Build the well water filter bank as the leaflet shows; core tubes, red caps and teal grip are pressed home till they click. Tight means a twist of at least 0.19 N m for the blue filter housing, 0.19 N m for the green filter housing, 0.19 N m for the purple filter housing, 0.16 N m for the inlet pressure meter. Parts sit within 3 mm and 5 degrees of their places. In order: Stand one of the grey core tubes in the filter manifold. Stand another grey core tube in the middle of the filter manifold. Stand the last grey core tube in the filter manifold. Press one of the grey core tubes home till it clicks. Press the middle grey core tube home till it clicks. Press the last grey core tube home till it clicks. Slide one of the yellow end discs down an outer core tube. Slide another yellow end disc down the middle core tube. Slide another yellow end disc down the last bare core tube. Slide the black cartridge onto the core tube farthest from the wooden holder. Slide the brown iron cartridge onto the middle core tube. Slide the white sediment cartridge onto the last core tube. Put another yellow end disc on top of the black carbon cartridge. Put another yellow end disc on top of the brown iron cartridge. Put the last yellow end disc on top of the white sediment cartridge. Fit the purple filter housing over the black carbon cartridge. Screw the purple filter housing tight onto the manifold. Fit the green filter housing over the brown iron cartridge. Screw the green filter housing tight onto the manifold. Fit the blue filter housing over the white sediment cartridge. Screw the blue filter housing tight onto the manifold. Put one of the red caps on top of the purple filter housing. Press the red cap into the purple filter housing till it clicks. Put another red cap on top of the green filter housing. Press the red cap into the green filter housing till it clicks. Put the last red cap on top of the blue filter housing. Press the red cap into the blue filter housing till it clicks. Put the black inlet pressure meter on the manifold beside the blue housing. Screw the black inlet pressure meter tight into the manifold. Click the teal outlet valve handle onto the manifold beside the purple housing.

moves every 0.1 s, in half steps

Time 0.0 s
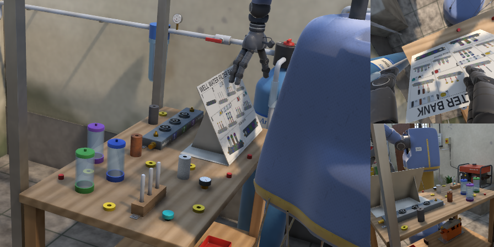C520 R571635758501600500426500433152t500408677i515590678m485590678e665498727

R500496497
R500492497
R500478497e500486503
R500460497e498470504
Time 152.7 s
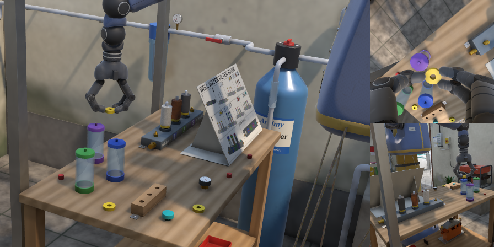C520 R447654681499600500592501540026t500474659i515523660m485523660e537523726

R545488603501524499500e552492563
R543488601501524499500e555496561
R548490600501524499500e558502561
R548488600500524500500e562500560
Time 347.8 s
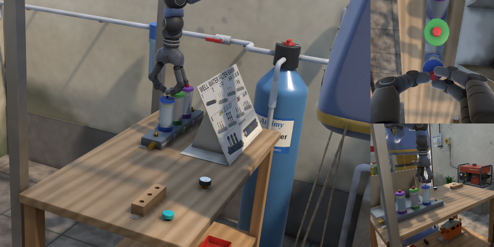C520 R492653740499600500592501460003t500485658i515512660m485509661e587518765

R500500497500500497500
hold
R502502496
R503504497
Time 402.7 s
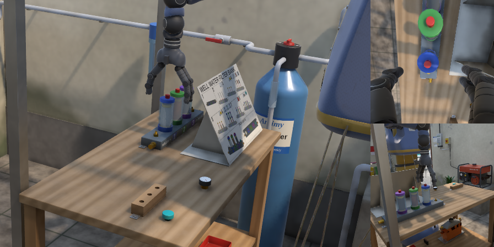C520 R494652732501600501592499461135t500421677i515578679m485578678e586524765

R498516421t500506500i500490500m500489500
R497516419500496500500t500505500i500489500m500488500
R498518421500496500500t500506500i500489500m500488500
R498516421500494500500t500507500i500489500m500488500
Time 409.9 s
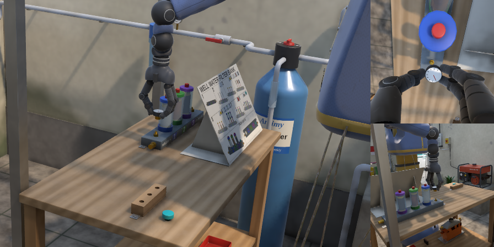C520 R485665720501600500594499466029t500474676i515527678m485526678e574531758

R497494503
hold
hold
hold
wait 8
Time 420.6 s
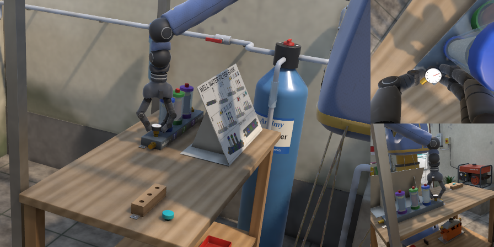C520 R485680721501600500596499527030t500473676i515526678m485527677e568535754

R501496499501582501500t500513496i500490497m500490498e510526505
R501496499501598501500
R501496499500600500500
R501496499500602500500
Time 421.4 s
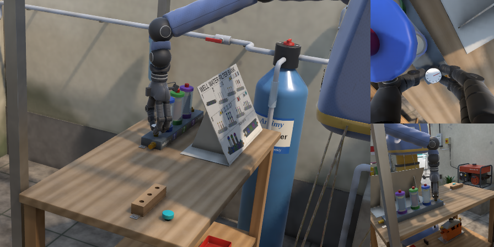C520 R485680722501600500542500409031t500473676i515526678m485527678e575548757

R500498497500548500500t500498500i500503500m500503500
R499496496500500500500t500497500i500504500m500504500
R500498497500448500500t500497500i500504500
R500496497500412500500t500497500
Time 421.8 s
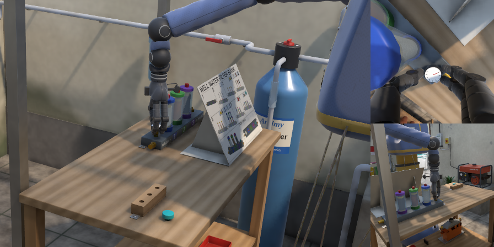C520 R485680722501600500538499408038t500470676i515530678m485530678e574548757

R500496497500400500500m500501500e483474494
R502496496500400500500t500498500m500501500
R499496496500400500500
R502498496500398500500t500501500i500498500m500498500e482470492
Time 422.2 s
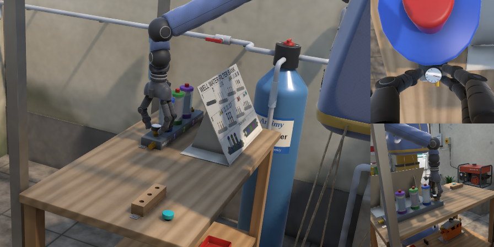C520 R485680721501600500591499458042t500467676i515532678m485532678e572542756

R502496496500398500500t500505500i500495500m500495500
R502496496500398500500
R502496496500422500500t500505500i500495500m500495500
R500496497500462500500t500505500i500495500m500495500
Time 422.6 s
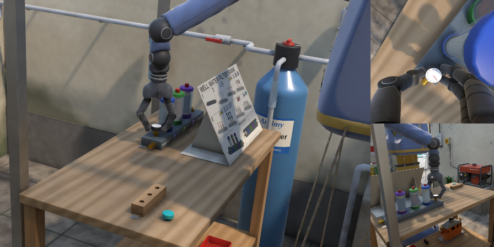C520 R485680721501600501598499520034t500471676i515528678m485528678e568536755

R501496499500490500500t500505500i500499500m500499500
Rt500503499i500497499m500497499
R501498499500524500500t500507497i500493498m500493498
R501498499500562500500t500512495i500489496m500489496e504522502
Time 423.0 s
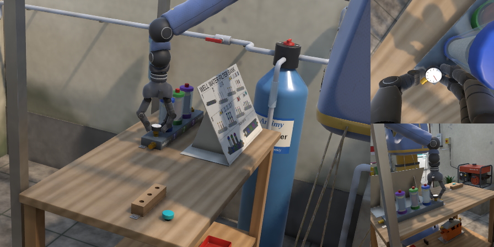C520 R485680721501600500596499528032t500473677i515527679m485527679e569536755

R501498499501590501500t500513495m500488496
R500496500501600501500t500514496i500490497
R501496499500602500500t500513496
R501496499500602500500e510534502
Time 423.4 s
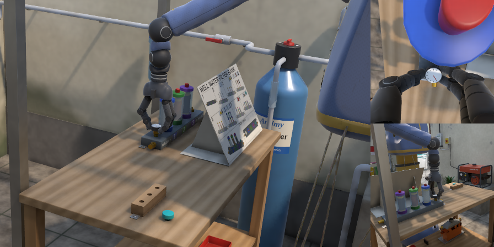C520 R485680722501600500590499456029t500474676i515526678m485526678e572542756

R501496499501602501500t500510497i500492498m500491498
R501496499501602501500t500504499i500497499m500497499
R503496497500600500500t500499500i500501500m500501500e510528502
R502496496500570500500t500498500i500502500m500502500
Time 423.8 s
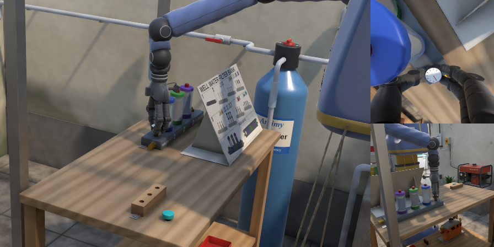C520 R485680722501600500544500410031t500473676i515526678m485527678e575548757

R500498497501530499500t500497500i500503500m500503500
R500498497500478500500t500496500i500504500m500504500
R500496497500432500500i500504500
R500496497500406500500t500497500
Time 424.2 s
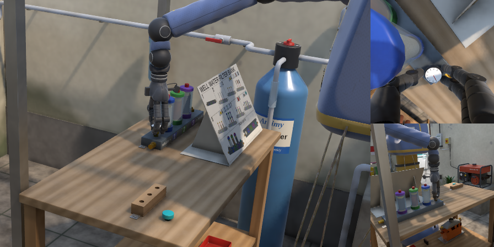C520 R485680722501600500544500410039t500469677i515531678m485531678e574548757

R500496494500398500500e483472494
R499496496500398500500
R499496496500398500500t500499500
R502498496500398500500t500505500i500495500m500495500
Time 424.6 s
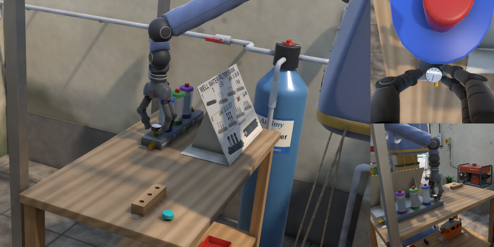C520 R484680721501600500594499465042t500467677i515532678m485532678e571541756

R503496497500400500500e481468491
R500496497500404500500t500505500i500495500m500495500
R502496496500436500500t500505500i500495500m500495500
Rt500505500i500499500m500500499
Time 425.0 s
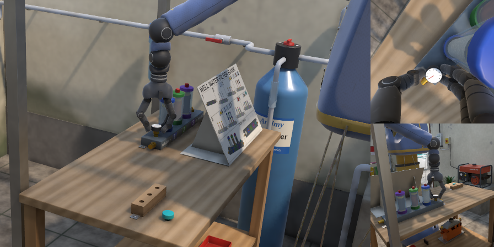C520 R485681721501600501596499528033t500472677i515528678m485527678e568535754

R501496499500496500500t500502499i500498499m500498499
R501496499500504500500t500507497i500495498m500495498
R501498499500538500500t500511496i500491497m500490498
R500496500500578500500t500510497i500493498m500492498
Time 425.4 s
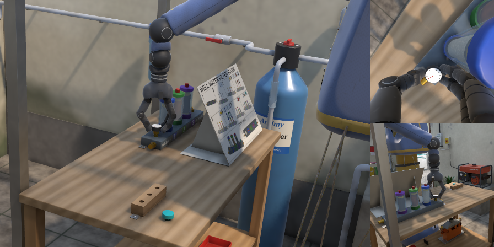C520 R485681721501600500598499519031t500474676i515527678m485527678e569536755

R500496500500598500500i500493498m500492498
R501496499501600501500t500511497i500492498m500491498e513536505
R501496499501600501500t500512496i500491498m500490497
R501496499501602501500i500490497m500489497
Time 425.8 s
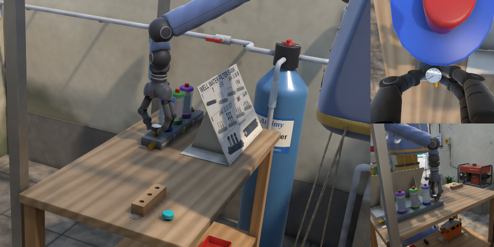C520 R485681722501600500586499449030t500474676i515526678m485526678e572543756

R501496499500602500500t500508498i500494499m500494499e510530502
R503496497500600500500t500501500i500499500m500499500
R502496496500590500500t500499500i500501500m500501500
R502498496501556499500t500497500i500503500m500503500
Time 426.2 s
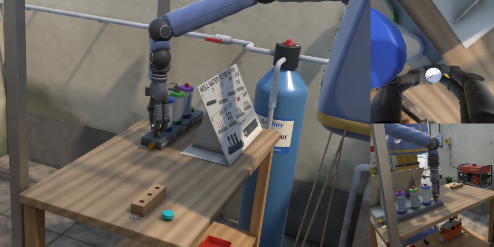C520 R485680722501600500531500405032t500472677i515527678m485527678e575549757

R500498497501512499500t500497500i500504500m500504500
R500498497500458500500t500497500i500505500m500504500
R500496497500418500500t500497500i500502500e489476497
R500496497500400500500t500497500i500501500
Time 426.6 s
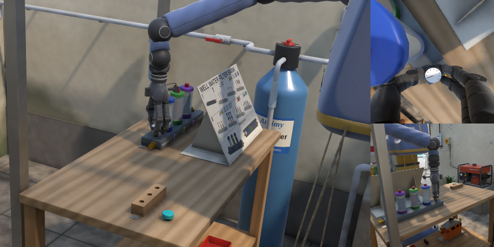C520 R485681722502600500543499410039t500469677i515531678m485531678e574547757

R500496497500398500500m500501500
R500496497500400500500i500501500e483472494
R502496496500398500500
R500496494500398500500t500506500i500495500m500495500
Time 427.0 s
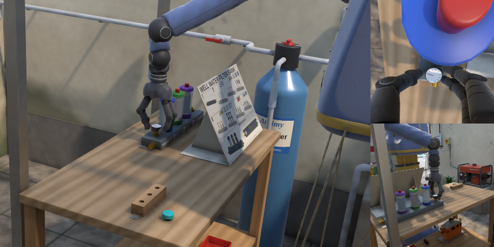C520 R484681721501600501596499472042t500467677i515532678m485532678e571541756

R502496496500400500500i500495500e483470491
R502496496500414500500t500506500i500495500m500495500
R500496497500452500500t500506500i500495500m500495500
Rt500502499i500499499m500498499
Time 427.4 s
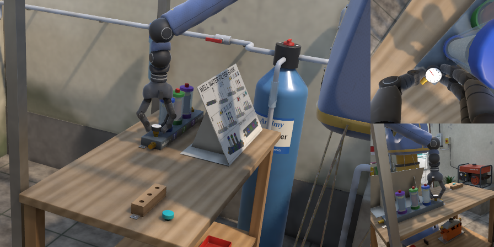C520 R485680721501600501596499529032t500473677i515528678m485527678e568535754

Rt500507497i500495498m500495498
R501498499t500512495i500491497m500491497
R501498499500516500500t500514495i500489497m500489497
R501496499500554500500
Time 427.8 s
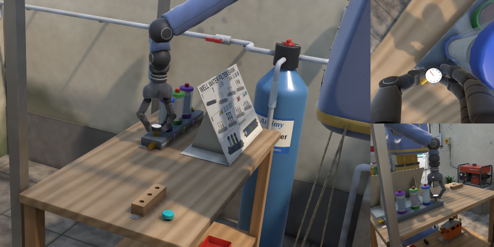C520 R485681721501600501597499525030t500474676i515526677m485527678e568536754

R501496499500586500500
R501496499501600501500
R501496499501602501500e513532505
R501496499501602501500
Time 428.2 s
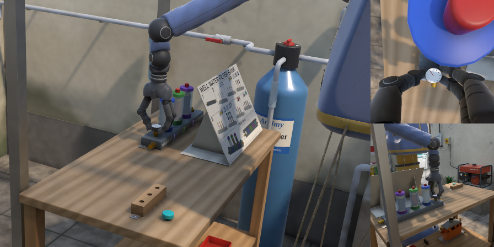C520 R485681722501600501591499459029t500474676i515526677m485526678e572542756

R501496499500600500500t500512497i500492498m500491498
R501496499500600500500t500505498i500496499m500496499e508534500
R503496497501600501500t500499500i500501500m500501500
R502496496501580501500t500498500i500502500m500502500
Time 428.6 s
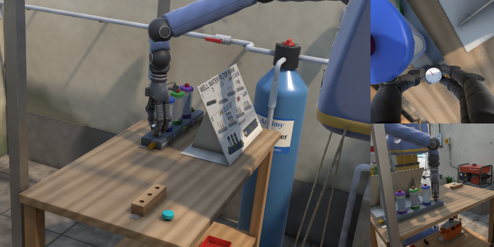C520 R485681722501600500539500408031t500473676i515527678m485527678e575549757

R500498497500540500500t500497500i500503500m500503500
R500498497500488500500t500497500i500504500m500504500
R500498497500438500500e489480497
R500496497500408500500t500497500
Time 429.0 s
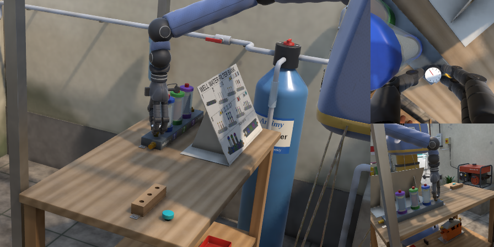C520 R485681722501600500541500409038t500470677i515531678m485531678e574548757

R500494497500400500500
R502496496500400500500t500498500i500501500m500501500
R499496496500398500500e482472492
R500498494500398500500t500503500i500497500m500497500
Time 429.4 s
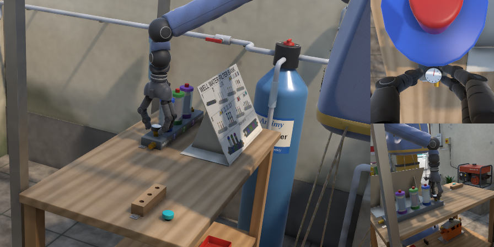C520 R485681722501600500592499461042t500467677i515532678m485532678e572542756

R500496494500400500500t500505500i500496500m500495500
R503496497500400500500i500496500e481472491
R503496497500428500500t500505500i500496500m500495500
R500496497500470500500t500505500i500496500m500495500
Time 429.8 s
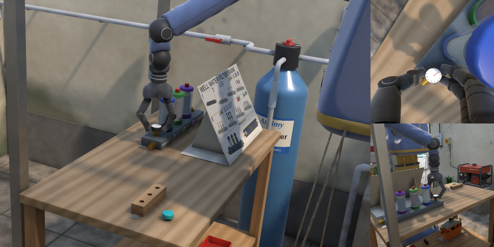C520 R485681721501600500596499526033t500472677i515528678m485528678e569536755

R501498499500494500500t500501500i500499500m500499500
Rt500506498i500496499m500496499
R501498499500530500500t500511496i500492498m500492497
R501498499500570500500t500513495i500490497m500489496
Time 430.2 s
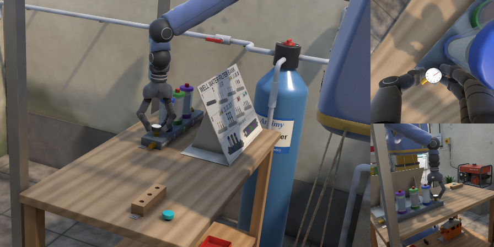C520 R485681721501600500598499521031t500474676i515527678m485527678e569536755

R501498499501594501500
R501496499501600501500t500514495i500490497m500489497e508532503
R501496499500602500500t500513496
R501496499500602500500
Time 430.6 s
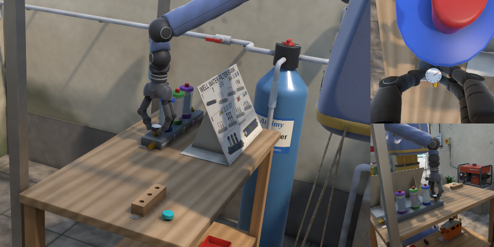C520 R485681722501600500588499452029t500474676i515526678m485526678e572543756

R501496499500602500500t500509497i500493498m500492498
R501496499501600501500t500503499i500498499m500498499e508530500
R502496496501596501500t500499500i500501500m500501500
R502496496500564500500t500498500i500502500m500502500
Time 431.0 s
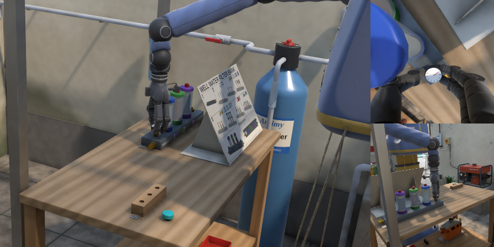C520 R485681722501600500541500409031t500473676i515527678m485527678e575549757

R500498497500520500500t500497500i500503500m500503500
R500498497501468499500t500497500i500504500m500504500
R500498497501424499500t500497500
R500496497500404500500t500497500e485472495
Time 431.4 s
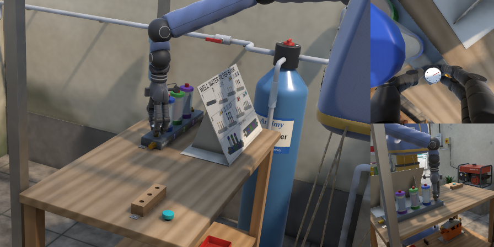C520 R485681722502600501539500408038t500470676i515530678m485530678e574548756

R500496497500398500500m500501500
R500496494500398500500t500498500m500501500
R502496496499400499500i500501500
R500496497499400499500t500505500i500496500m500495500e481470491
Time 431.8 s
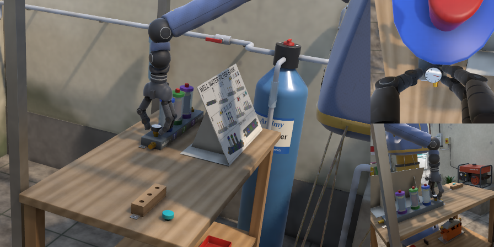C520 R485681721501600501595499468042t500467677i515531678m485532678e571542756

R500496497500400500500t500505500m500495500
R500496494500408500500t500505500
R502496496500444500500t500505500i500496500m500501500
Rt500505500i500496500m500501500
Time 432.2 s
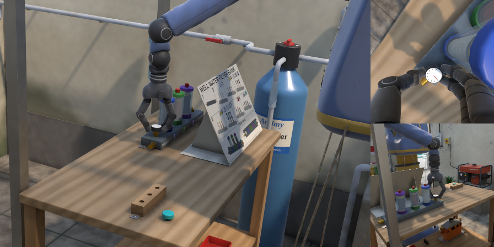C520 R484681721501600501596499528033t500472677i515529678m485528678e568536754

R501496499500498500500t500505500i500500501
R501498499500510500500t500503499i500498499m500496499
R501498499500546500500t500508497i500493498m500492498
R503498500500582500500t500512495i500489496m500488497e510528505
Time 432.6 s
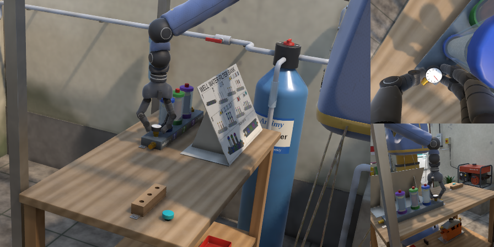C520 R484681721501600500599499516031t500474677i515528678m485528678e569537755

R501498499501598501500t500513495
R501496499501600501500t500514495i500489497m500489497
R501496499500602500500
R503496497500602500500e510532502
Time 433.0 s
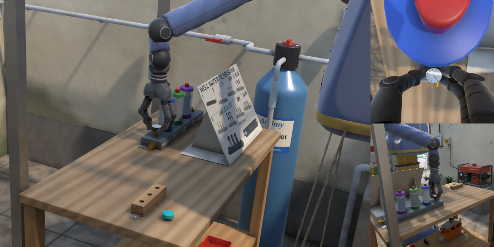C520 R485681722501600500584499446029t500475676i515526678m485527678e572544756

R503496497501600501500t500507498i500495499m500495499
R502496496501602501500t500501500i500501500m500500501
R502496496500586500500t500499500i500502500m500502500
R502498496500548500500t500498500i500503500m500503500
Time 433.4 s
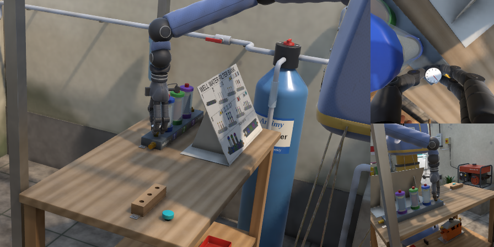C520 R485681722501600500535500406031t500473677i515527678m485527678e575550757

R500498497500500500500t500497500i500504500m500504500
R500498497500448500500t500497500i500504500e487484495
R500496497500414500500t500497500i500501500m500502500
R500494497500400500500t500497500i500501500
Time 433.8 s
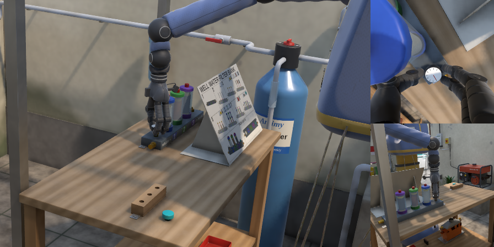C520 R485681722501600500554500416039t500469677i515531678m485531678e574547757

R502498496500398500500m500501500
R499496496500398500500e482470492
R502496496500398500500t500503500i500499500m500498500
R499494496500400500500t500506500i500495500m500495500
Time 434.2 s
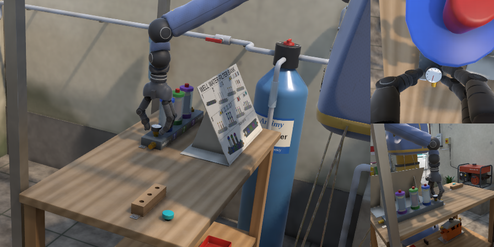C520 R485681721501600500594499467042t500467677i515531678m485531678e571541756

R502498496500400500500
R500496497500422500500t500506500i500495500m500495500e483476491
R501496499500460500500t500506500i500501500m500500499
Rt500506498i500497499m500497499
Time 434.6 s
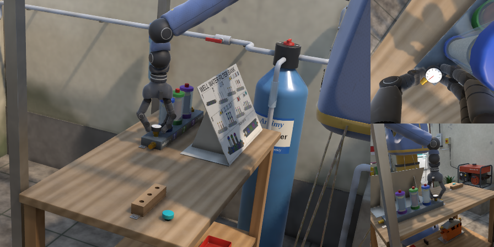C520 R484681721501600500596499529032t500473677i515528678m485528678e568535754

Rt500509496i500493498m500492498
Rt500510496i500491498m500490498
R503496497500522500500t500514495i500489497m500488497
R501496499501562501500t500515495
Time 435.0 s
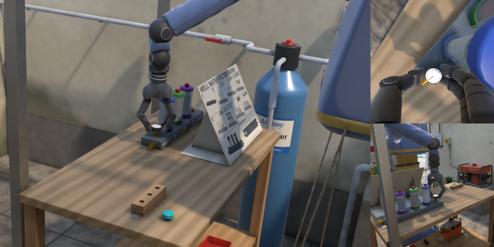C520 R485681721501600500598499518030t500474677i515526678m485526678e569536755

R501496499501592501500t500517494i500489497m500487496
R501496499500600500500t500519493i500487496m500485496
R501496499500600500500t500521492i500485496m500484495e511532503
R501496499501602501500t500523491i500484495m500482494
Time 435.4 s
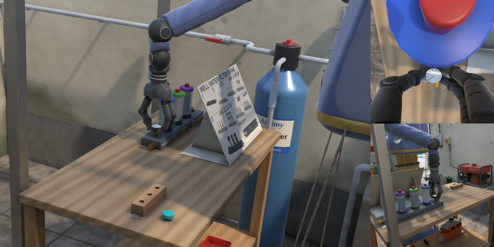C520 R485681722501600500585499447029t500475677i515526678m485526678e572543756

R502496496501602501500t500518493i500487496m500486496
R502496496500600500500t500507498i500495499m500495499e508532500
R502496496500598500500t500499500i500501500m500501500
R502496496501572501500t500498500i500502500m500502500
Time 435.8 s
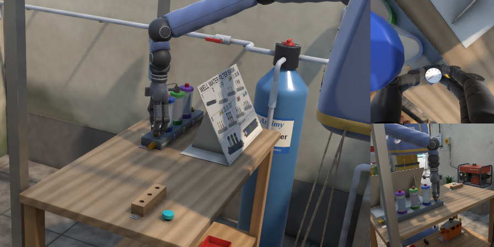C520 R485681722501600500529500404032t500473677i515527678m485527678e575549757

Rt500497500i500504500m500503500
R500498497500478500500t500497500i500504500m500504500
R500498497499430499500t500494499i500505500m500504500e487482495
R500496497500404500500i500502500
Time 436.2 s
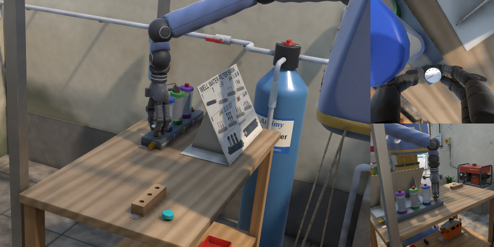C520 R485681722501600500552499415041t500468677i515532678m485531678e574549757

R499494496500400500500t500497500i500501500
R500498494500398500500e478472490
R499496496500398500500
R502496496500400500500t500505500i500495500m500495500
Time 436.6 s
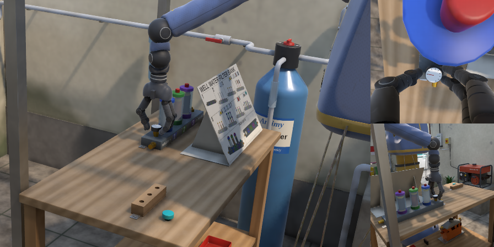C520 R484681721501600500596499474043t500466677i515532678m485532678e571542756

R503496497500400500500
R500496497500404500500t500505500m500495500
R500496497500436500500t500505500i500495500m500495500
R500498497500474500500t500505500i500495500m500499500
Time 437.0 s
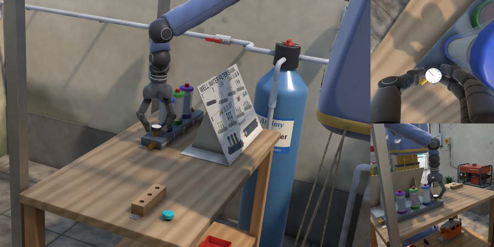C520 R485681721501600500596499529033t500472677i515527678m485527678e569537755

Rt500502500i500501500m500501500
R501496499500506500500t500507497i500495498m500494498
R501496499500538500500t500515494i500488496m500487496e500512500
R501498499501576501500t500515494i500487496m500486496
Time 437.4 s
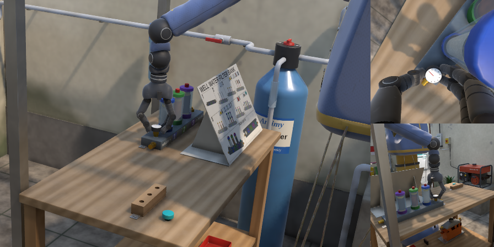C520 R485681721501600500598499519030t500474676i515527678m485527678e569537755

R501496499501598501500t500516494i500487496m500487496
R501496499500602500500t500517494i500486496m500485496
R501496499500602500500t500520493i500484495m500483495e510532502
R501496499501600501500t500521492i500483495
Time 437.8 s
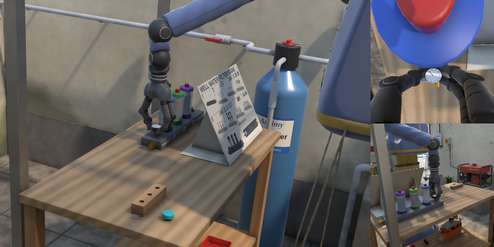C520 R485681722501600500586499448029t500474676i515526678m485526678e572544756

R501496499501600501500t500513496i500490497m500490497
R503496497501602501500t500502500i500498500m500498500
R502496496500592500500t500499500i500501500m500501500e504526499
R500496497500556500500t500498500i500503500m500503500
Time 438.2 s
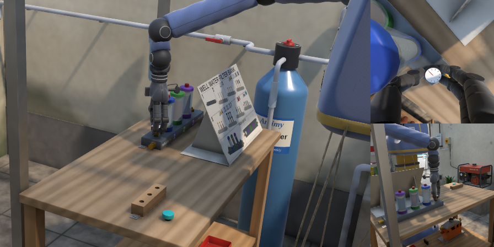C520 R485681722501600500525500403032t500472677i515527678m485527678e575550757

R500498497500510500500t500497500i500504500m500504500
R500498497501456499500t500497500i500504500m500504500
R500496497501418499500t500497499
R500496497500402500500m500502500
